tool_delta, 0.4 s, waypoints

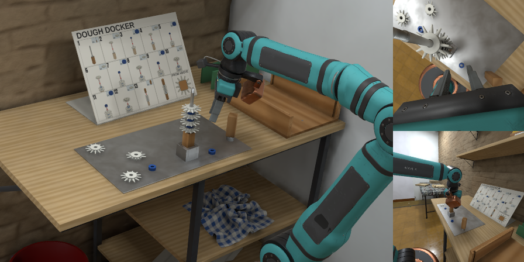R 121 862 1702, -24 97 1, 4 0 100, 38. Camera 1820, 4 48 88, 100 -8 0

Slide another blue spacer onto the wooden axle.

R467503598487520538501
